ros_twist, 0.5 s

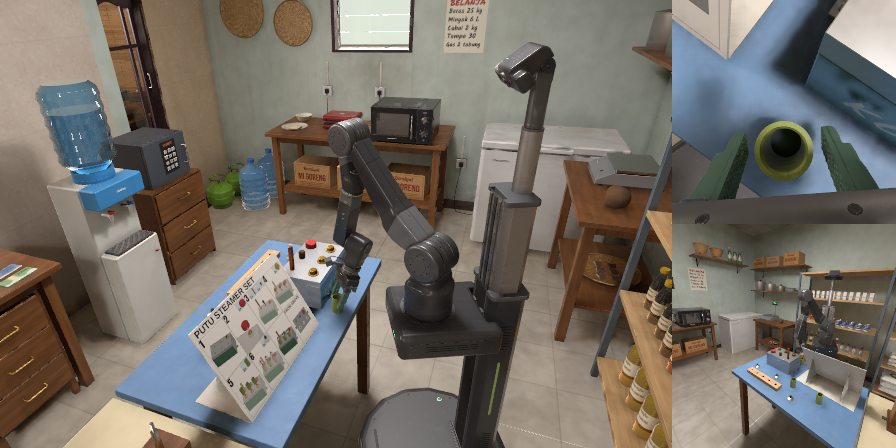R 329 -203 46, 38 10 -92, 26 -96 0, 59. Base. Camera 368 1012 998, -3 -88 -47, -100 6 -4

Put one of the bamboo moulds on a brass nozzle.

twist: {linear: {x: 0.001, y: 0.001, z: -0.005}, angular: {x: 0.00, y: 0.00, z: 0.00}}
gripper: {position: 0.019}
cmd_vel: {linear: {x: 0.000, y: 0.000}, angular: {z: 0.000}}
